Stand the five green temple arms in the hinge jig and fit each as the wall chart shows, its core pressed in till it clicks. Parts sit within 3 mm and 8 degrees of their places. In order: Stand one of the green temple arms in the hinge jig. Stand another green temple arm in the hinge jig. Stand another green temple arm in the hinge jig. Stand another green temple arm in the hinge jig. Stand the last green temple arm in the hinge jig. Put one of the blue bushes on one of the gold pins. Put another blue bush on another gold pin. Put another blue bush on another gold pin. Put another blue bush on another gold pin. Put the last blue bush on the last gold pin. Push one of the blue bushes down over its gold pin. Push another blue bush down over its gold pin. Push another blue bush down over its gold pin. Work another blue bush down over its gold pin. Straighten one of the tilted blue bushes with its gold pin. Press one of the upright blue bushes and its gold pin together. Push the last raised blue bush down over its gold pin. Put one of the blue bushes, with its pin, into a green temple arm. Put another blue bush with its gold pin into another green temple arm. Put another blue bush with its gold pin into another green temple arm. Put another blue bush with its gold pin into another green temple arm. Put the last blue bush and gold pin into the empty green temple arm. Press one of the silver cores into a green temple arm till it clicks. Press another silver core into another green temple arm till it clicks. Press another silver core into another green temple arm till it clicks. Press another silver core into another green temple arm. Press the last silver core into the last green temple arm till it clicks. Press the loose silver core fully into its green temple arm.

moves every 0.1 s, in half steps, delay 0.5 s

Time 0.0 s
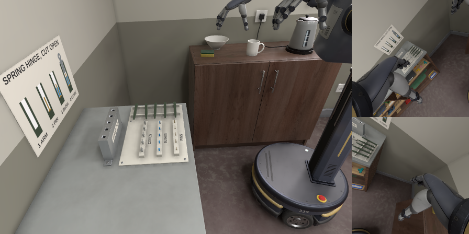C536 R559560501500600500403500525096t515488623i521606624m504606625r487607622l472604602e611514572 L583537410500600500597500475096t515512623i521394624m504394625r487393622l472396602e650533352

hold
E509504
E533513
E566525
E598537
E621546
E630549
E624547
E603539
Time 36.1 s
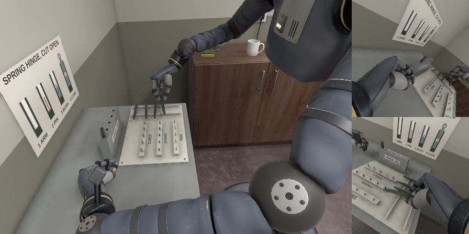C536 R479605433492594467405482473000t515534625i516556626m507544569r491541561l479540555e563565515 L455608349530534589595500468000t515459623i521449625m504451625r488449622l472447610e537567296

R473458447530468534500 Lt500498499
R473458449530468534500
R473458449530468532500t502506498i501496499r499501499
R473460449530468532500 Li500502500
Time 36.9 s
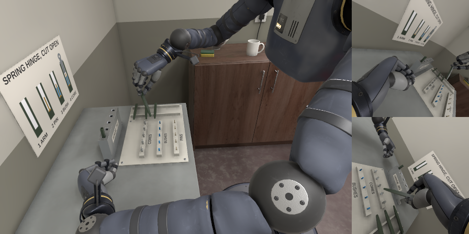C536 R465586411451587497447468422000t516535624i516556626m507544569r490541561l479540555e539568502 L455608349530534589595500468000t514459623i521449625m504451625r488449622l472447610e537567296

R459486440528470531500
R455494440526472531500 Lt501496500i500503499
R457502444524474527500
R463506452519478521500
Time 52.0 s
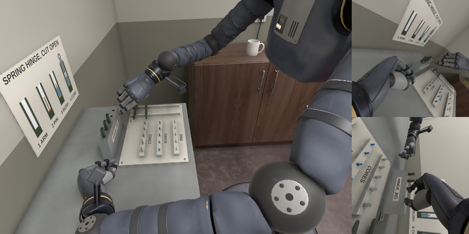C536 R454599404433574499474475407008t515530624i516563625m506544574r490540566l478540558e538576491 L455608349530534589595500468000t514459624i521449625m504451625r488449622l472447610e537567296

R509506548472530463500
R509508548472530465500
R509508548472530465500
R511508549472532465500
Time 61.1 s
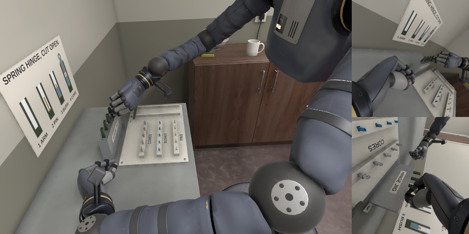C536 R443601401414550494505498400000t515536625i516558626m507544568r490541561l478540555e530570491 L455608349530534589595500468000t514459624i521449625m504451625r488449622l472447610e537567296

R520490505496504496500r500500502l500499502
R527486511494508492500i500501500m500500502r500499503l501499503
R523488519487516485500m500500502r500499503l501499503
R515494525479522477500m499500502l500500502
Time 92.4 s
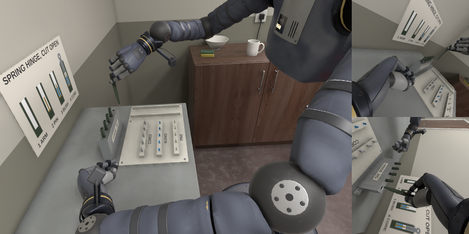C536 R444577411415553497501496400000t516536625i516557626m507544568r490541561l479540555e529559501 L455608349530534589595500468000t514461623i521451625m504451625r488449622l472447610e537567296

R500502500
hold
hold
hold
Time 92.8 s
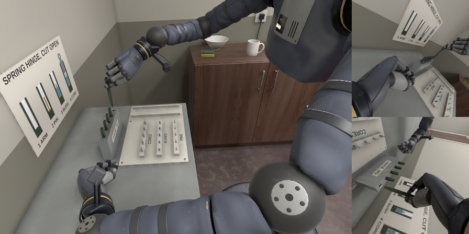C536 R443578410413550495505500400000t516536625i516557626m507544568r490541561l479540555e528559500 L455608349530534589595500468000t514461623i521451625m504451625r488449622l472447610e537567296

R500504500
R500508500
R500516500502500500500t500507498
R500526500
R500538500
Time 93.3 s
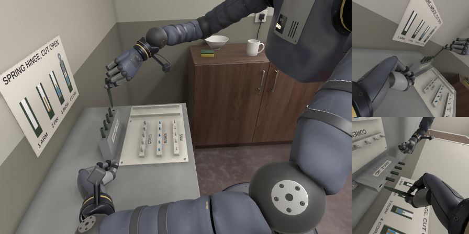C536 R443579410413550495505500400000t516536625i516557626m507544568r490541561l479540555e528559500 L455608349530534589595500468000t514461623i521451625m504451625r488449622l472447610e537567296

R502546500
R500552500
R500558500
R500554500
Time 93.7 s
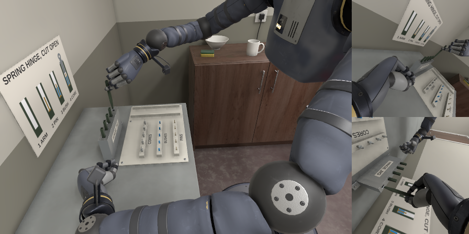C536 R443582410413550496505501400000t515536625i516557626m507544568r490541561l479540555e528560500 L455608349530534589595500468000t514461623i521451625m504451625r488449622l472447610e537567296

R502544500
R502528500
R500516500
hold
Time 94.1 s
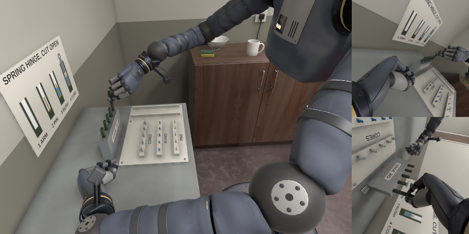C536 R443594410413550496505501400000t515536625i516557626m507544568r490541561l479540555e531565498 L455608349530534589595500468000t514461623i521451625m504451625r488449622l472447610e537567296

R500502500
hold
hold
R502498500t501505499i501495499
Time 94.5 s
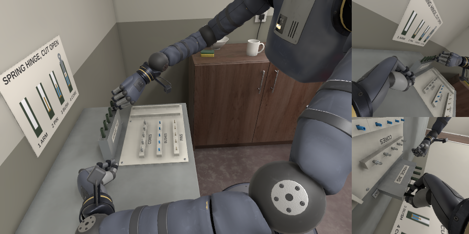C536 R443601410413550496505501400000t515536625i516557626m507544568r490541561l479540555e532567497 L455608349530534589595500468000t514461623i521451625m504451625r488449622l472447610e537567296

Rt500502500i500498500
R504498500t500499500i500501500
R506496500t500498500i500502500
R510494501t500497499i500503499
R516492501t500496499i499504499
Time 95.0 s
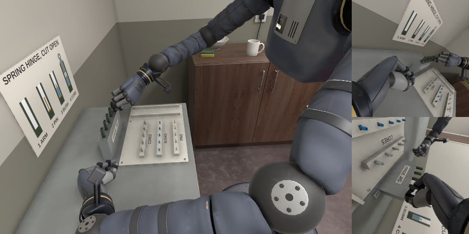C536 R443601410413550496505501400000t515536625i516557626m507544568r490541561l479540555e532567497 L455608349530534589595500468000t514461623i521451625m504451625r488449622l472447610e537567296

R524490497498504498500i499505500m500500502r500500502l500500502
R532488492496510494500t500501500i500501500r500499503l500499503
R537490482489518489500t500502500i500499500m500500502r500499503
R539494474483526485500m500500502r500500502l500499502
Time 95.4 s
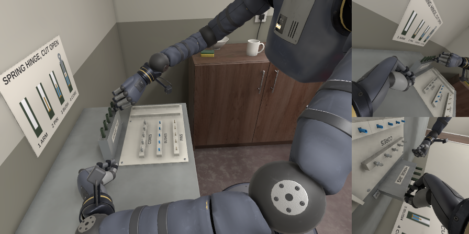C536 R444600410413550496505501400003t515534625i516559626m507544568r490541561l479540555e533567497 L455608349530534589595500468000t514461623i521451625m504451625r488449622l472447610e537567296

R536500466479534481500m500500502r500500502
R534504462477540477500m500500502r500500502l500500501
R532506462475542475500m500500502
R532508462475542477500
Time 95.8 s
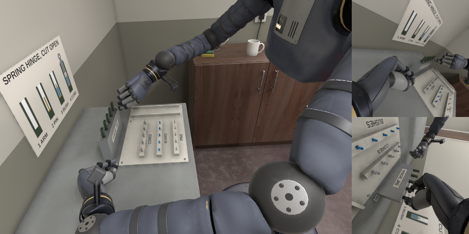C536 R451598408416554500498496400006t515532625i516562626m507544570r490540564l479540558e538573495 L455608349530534589595500468000t514461623i521451625m504451625r488449622l472447610e537567296

R532508464475542477500m499500502
R534506464475542475500e539532406
R534506462477542475500e520516425
R532508462477542477500e505508442
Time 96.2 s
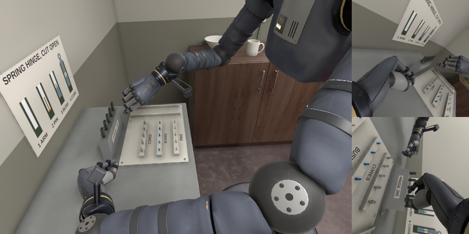C536 R460600400430570513464480409005t515533624i515561626m507544573r490540566l478539559e548588478 L455608349530534589595500468000t514460623i521451625m504451625r488449622l472447610e537567296

R530508464475542477500e495504452
R530506466475542477500e492500456 Li500499500
R532506466475542475500e490496459
R532508464475540475500e488494461
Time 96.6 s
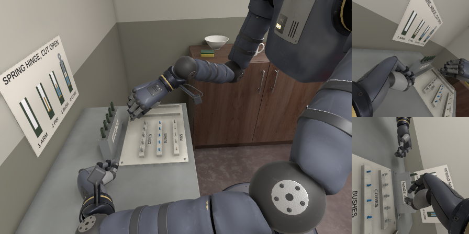C536 R467602393447583517436474427005t515533624i515561626m506544575r490540566l478539559e556595459 L455608349530534589595500468000t514460623i521451625m504451625r488449622l472447610e537567296

R530510466475540477500e486494465
R528510468477538477500e486494469
R525514475481532481500e489494477
R519518481485524485500e489496489
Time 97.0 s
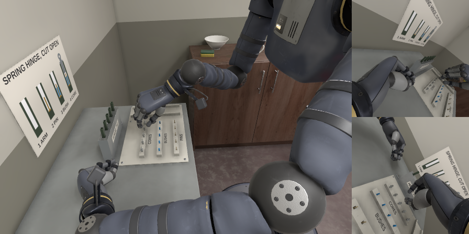C536 R476604384471595512411478461005t515533624i515561626m506544575r490540566l478539559e555595449 L455608349530534589595500468000t514461623i521452625m504451625r488449622l472447610e537567296

R511522489489516491500e492498500
R506522494e494500506
R502518498500502498500e498500506
R500510502
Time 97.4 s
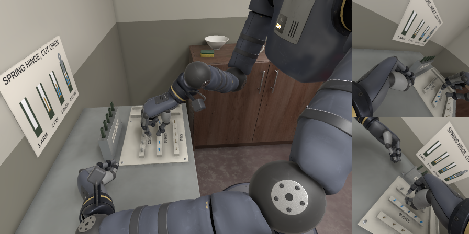C536 R481607378486599503402487487005t515533624i515561626m506544575r490540566l478539559e552594443 L455608349530534589595500468000t514461623i521452625m504451625r488449622l472447610e537567296

R500504500
Li501498500
hold
hold
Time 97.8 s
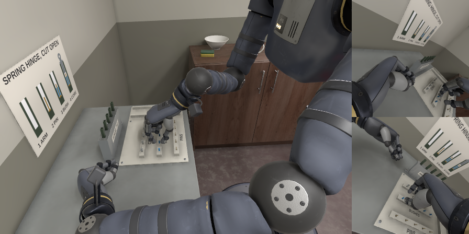C536 R483611376491600499401491495005t515533624i515561626m506544575r490540566l478539559e551594443 L455608349530534589595500468000t514461623i521452625m504451625r488449622l472447610e537567296

Li500498500
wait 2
R500506502
R500510502
R500516500
R500520500
R500518500
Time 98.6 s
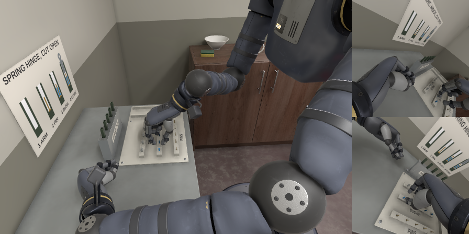C536 R483612376491600500401491495005t515533624i515561626m506544575r490540566l478539559e551594443 L455608349530534589595500468000t514461623i522452625m504451625r488449622l472447610e537567296

R500516500
R500512500
R500506500
R500502500
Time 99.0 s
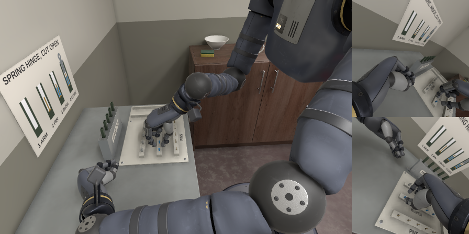C536 R483616376491600500401491495005t515533624i515561626m506544575r490540566l478539559e552594444 L455608349530534589595500468000t514461623i522452625m504451625r488449622l472447610e537567296

hold
hold
hold
hold
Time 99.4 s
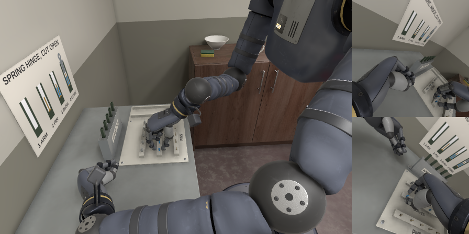C536 R483618376491600500401491495005t515533624i515561626m506544575r490540566l478539559e553595444 L455608349530534589595500468000t514461623i522452625m504451625r488449622l472447610e537567296

hold
hold
R502500502
hold
R500500500
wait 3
Rt500505500i500495500 Li500498500
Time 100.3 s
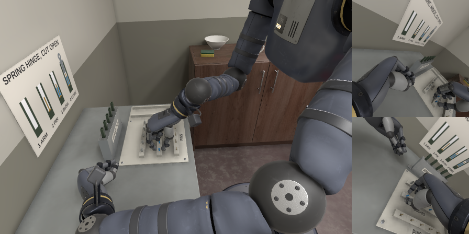C536 R483618376491600500401491495005t515533624i515561626m506544575r490540566l478539559e553595444 L455608349530534589595500468000t514461623i522452625m504451625r488449622l472447610e537567296

hold
Rt500505500i501494500
Rt500505500i501494500 Lt500498499i501498500
Rt500505500i501495500 Li501497500
Rt500502499i500497499m500500499
Rr500500499
Rm501500498l501500499
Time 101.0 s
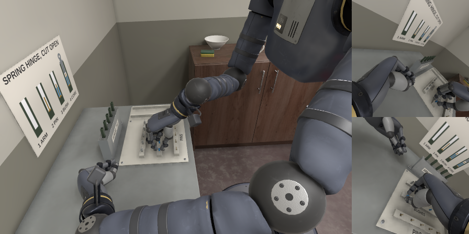C536 R483618376491600500401491495000t515538625i516556626m506544575r490540566l478539559e553595444 L455608349530534589595500468000t514461623i521452625m504451625r488449622l472447610e537567296

Rt501502499r500500498
Lt501497499i500498500
hold
R500498500
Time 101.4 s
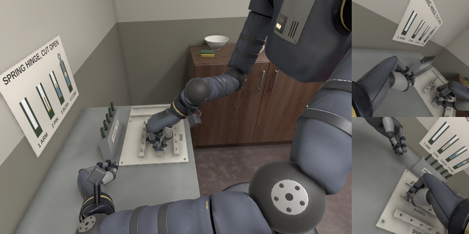C536 R483618376491600500401491495000t515538625i516554626m506544574r490540566l478539559e553595444 L455608349530534589595500468000t514461623i522452625m504451625r488449622l472447610e537567296

R502492500
R510484501
R522480503
R538482502
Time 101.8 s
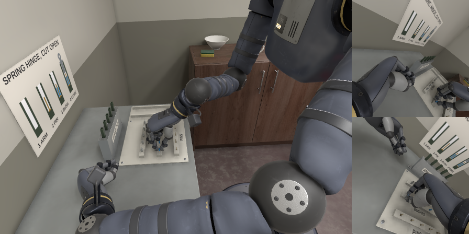C536 R483618376491600500401491495000t515538624i516554626m507544573r490540564l479539558e553595444 L455608349530534589595500468000t514461623i522452625m504451625r488449622l472447610e537567296

R550484501
R548488503e523506511
R538496504e517504511
R522502503
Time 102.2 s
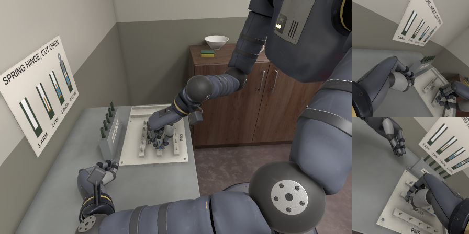C536 R487615376491600499401491495000t515538624i516554626m507544573r490540564l479539558e554595444 L455608349530534589595500468000t514461623i521452625m504451625r488449622l472447610e537567296

R512504501
hold
R502502500
hold
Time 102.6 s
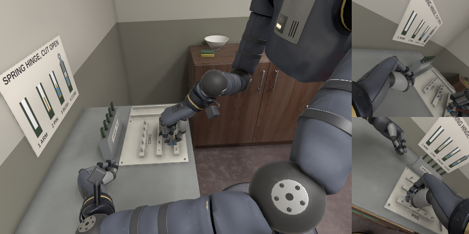C536 R496613377491600499401491495000t515538624i516554626m507544573r490540564l479539558e559596446 L455608349530534589595500468000t514461623i521452625m504451625r488449622l472447610e537567296

R500500500
hold
hold
R498502500
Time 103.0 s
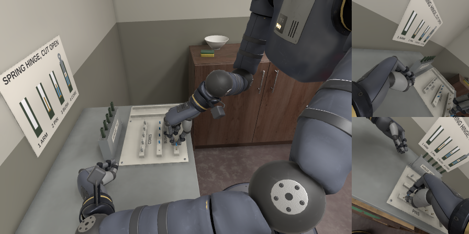C536 R497613377491600500401491495000t515538624i516554626m507544573r490540564l479539558e560596446 L455608349530534589595500468000t514461623i521452625m504451625r488449622l472447610e537567296

hold
hold
hold
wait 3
R500502500
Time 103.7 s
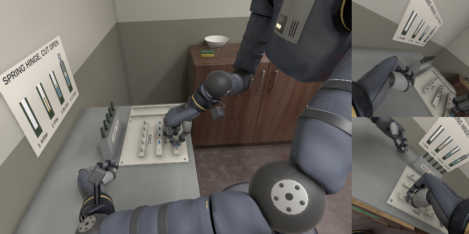C536 R497614377491600500401491495000t515538624i516554626m507544573r490540564l479539558e560596446 L455608349530534589595500468000t514461623i521452625m504451625r488449622l472447610e537567296

hold
R500504500
R500506500
R500506500
R500504500
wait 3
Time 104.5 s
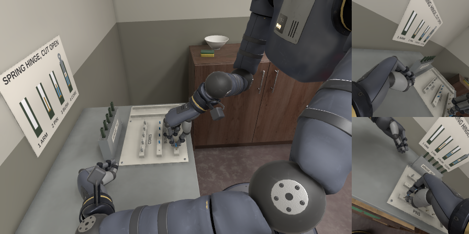C536 R497615377491600500401491495000t515538624i516554626m507544573r490540564l479539558e560596446 L455608349530534589595500468000t514461623i521452625m504451625r488449622l472447610e537567296

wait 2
Rt500501500i500499500
Rt500499500i500499500
Rt500498500i500501500
Rt500497500i500503500
Rt500496500i499505500
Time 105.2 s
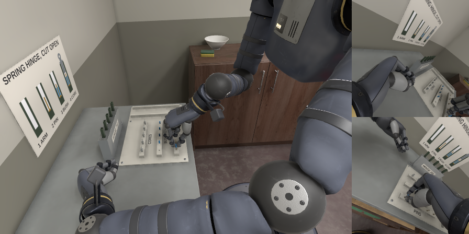C536 R497615377491600500401491495000t515538624i516554626m507544573r490540564l479539558e560596447 L455608349530534589595500468000t514461623i521452625m504451625r488449622l472447610e537567296

Ri499506500
Rt500499500m500500501r500500501l500500501
Ri500502499
Rr500500502l500500501
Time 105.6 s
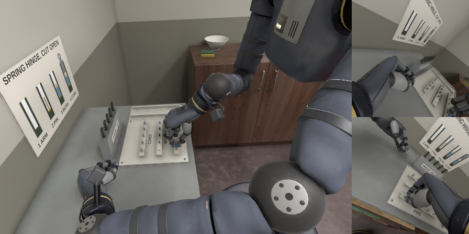C536 R497615377491600500401491495000t515536624i516555626m507544572r490540564l479539558e560596447 L455608349530534589595500468000t514461623i521452625m504451625r488449622l472447610e537567296

Rm499500501r500500501
hold
hold
R500498500
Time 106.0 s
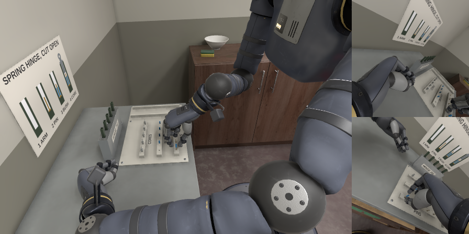C536 R497615377491600500401491495004t515534624i515561626m507544573r490540565l479539559e560596447 L455608349530534589595500468000t514461623i521452625m504451625r488449622l472447610e537567296

R500494500
R496488502
R490482507
R477484515
R461492524
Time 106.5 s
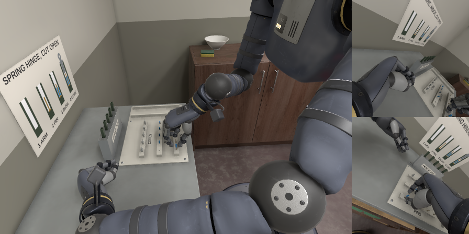C536 R497615377491600500401491495004t515534624i516561625m506544574r490540566l479539559e560596447 L455608349530534589595500468000t514461623i521452625m504451625r488449622l472447610e537567296

R452498529 Li500498500
R452500529
R461502524e475494521
R477504515e477494521
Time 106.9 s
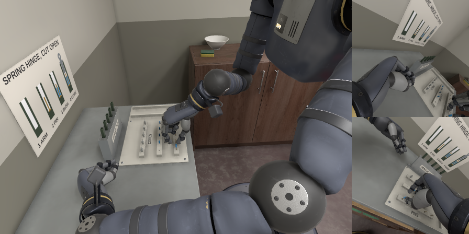C536 R494612378491600499401491495004t515534624i516561625m506544574r490540566l479539559e558596447 L455608349530534589595500468000t514461623i521452625m504451625r488449622l472447610e537567296

R490502507e485496515
R496500502
hold
hold
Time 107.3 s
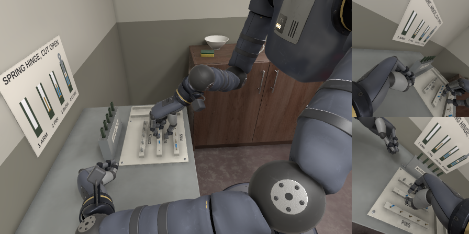C536 R483612385491600500401491495004t515534624i516561625m506544574r490540566l479539559e553595450 L455608349530534589595500468000t514461623i521452625m504451625r488449622l472447610e537567296

hold
hold
R502504500
R502510500
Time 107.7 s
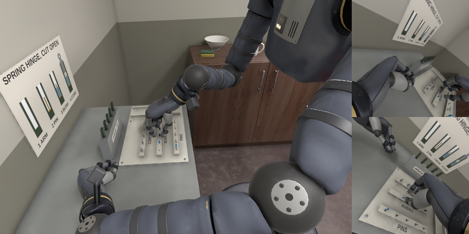C536 R483612385491600500401491495004t515534624i516561625m506544574r490540566l479539559e551594452 L455608349530534589595500468000t514461623i521452625m504451625r488449622l472447610e537567296

R500516500
R500520500
R500518500
R500516500
R500512500
R502506500
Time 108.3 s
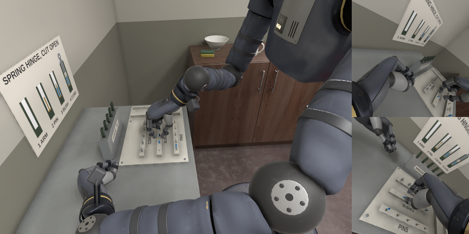C536 R483614385491600500401491495004t515534624i516561625m506544574r490540566l479539559e552594452 L455608349530534589595500468000t514461623i521452625m504451625r488449622l472447610e537567296

hold
R500502502
hold
R500500500
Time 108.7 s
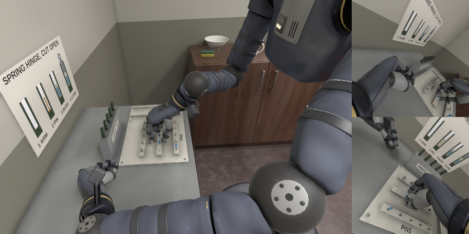C536 R483618385491600500401491495004t515534624i516561625m506544574r490540566l479539559e553595453 L455608349530534589595500468000t514461623i521452625m504451625r488449622l472447610e537567296

hold
hold
hold
hold
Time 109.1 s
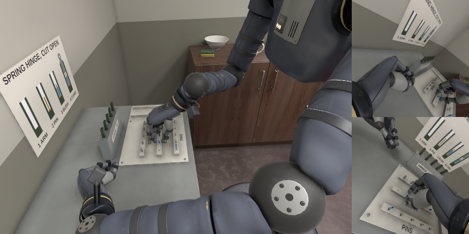C536 R483618385491600500401491495004t515534624i516561625m506544574r490540566l479539559e553595453 L455608349530534589595500468000t514461623i521452625m504451625r488449622l472447610e537567296

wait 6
Rt500505500i500497500
hold
Rt500505500i500496500
Rt500505500i500496500
Rt500505500i500496500
Rt500501500i500499500
Rt500502499m500499499r500500499
Rl500500499
